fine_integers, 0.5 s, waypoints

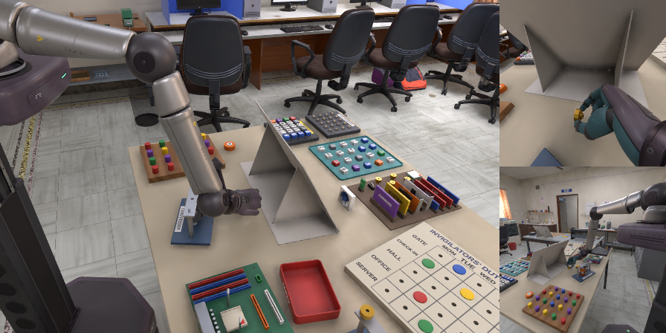R 598 93 48, -18 65 -74, 96 27 0, 11, tips 14 30 124, 15 66 125, 7 45 63, -10 43 56, -22 42 51. Camera 604 -729 749, 1 82 -57, 100 1 4
59848,9343,4818,-15097,-19824,-5782,1075,1422,2965,12393,1485,6599,12533,663,4481,6286,-1000,4337,5559,-2195,4187,5076

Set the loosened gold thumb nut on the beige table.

59844,9744,2418,-14928,-19467,-6183,0,1608,3973,12146,1630,5586,12291,663,4462,6326,-1018,4363,5538,-2159,4185,5076
